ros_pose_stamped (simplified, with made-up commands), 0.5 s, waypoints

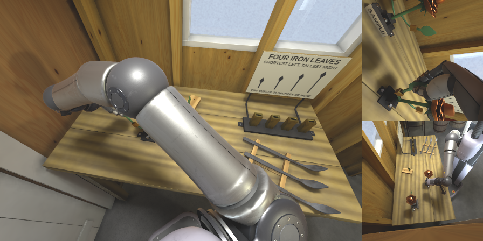R 547 -37 1007, -27 -34 -90, 70 -71 6, 0, tips 13 32 104, 19 42 105, 5 44 105, -8 36 47. Base. Head -31 53. Camera 115 -38 1442, 52 -31 -80, -51 -86 0
pose: {position: {x: 0.5469, y: -0.0370, z: 1.0075}, orientation: {x: 0.905, y: 0.362, z: -0.191, w: 0.111}}
gripper: {position: 0.0000}
thumb: {thumb_x: 0.0126, thumb_y: 0.0318, thumb_z: 0.1044}
index: {index_x: 0.0194, index_y: 0.0420, index_z: 0.1055}
middle: {middle_x: 0.0046, middle_y: 0.0439, middle_z: 0.1048}
ring: {ring_x: -0.0082, ring_y: 0.0357, ring_z: 0.0472}
base: {forward: 0.0000, left: 0.0000, turn_left: 0.000}
head: {pan: -0.534, tilt: 0.919}

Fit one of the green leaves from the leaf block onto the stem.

pose: {position: {x: 0.5437, y: -0.0401, z: 1.0001}, orientation: {x: 0.906, y: 0.360, z: -0.194, w: 0.107}}
thumb: {thumb_x: 0.0151, thumb_y: 0.0442, thumb_z: 0.1002}
index: {index_x: 0.0185, index_y: 0.0389, index_z: 0.1032}
middle: {middle_x: 0.0045, middle_y: 0.0398, middle_z: 0.1025}
ring: {ring_x: -0.0081, ring_y: 0.0352, ring_z: 0.0476}
